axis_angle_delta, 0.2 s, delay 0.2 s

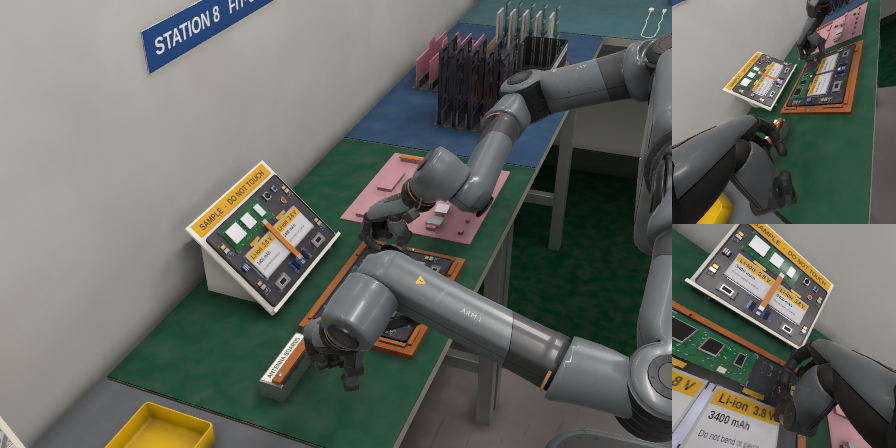R 552 40 27, 1 -1 -100, 96 -29 1, 0, tips 17 34 108, 25 56 109, 6 45 64, -13 42 57. L 501 428 76, 0 -1 -100, -70 71 0, 9, tips 17 -28 107, 26 -64 109, 6 -44 74, -13 -40 66. Base. Camera 184 1219 869, 31 -79 -53, -94 -34 -5

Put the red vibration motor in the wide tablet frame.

right position: 0.1 0.0 -0.9; gripper: 0.0; thumb: 0.1 0.7 -0.3; index: 0.0 -0.6 -0.3; middle: 0.0 0.0 0.1; ring: 0.0 0.0 0.0
left position: 0.0 0.0 0.0; gripper: 1.0; thumb: 0.0 0.0 0.0; index: 0.0 0.0 0.0; middle: 0.0 0.0 0.0; ring: 0.0 0.0 0.0
base: 0.0 0.0 0.0
